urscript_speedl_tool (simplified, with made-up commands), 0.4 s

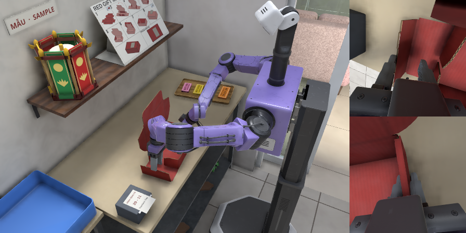R -18 1118 1255, -52 82 23, 39 -2 92, 14. L -122 1069 962, -9 97 -22, 37 23 90, 46. Base. Camera 1947, -2 63 78, 100 3 0

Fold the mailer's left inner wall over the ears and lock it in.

right: speedl(in_tool([0.000, 0.000, 0.000, 0.00, 0.00, 0.00]), a=5)
right: rq_move(222)
left: speedl(in_tool([0.000, -0.112, 0.054, -0.79, 0.01, 0.00]), a=5)
left: rq_move(132)
set_base([0.000, 0.000, 0.000])
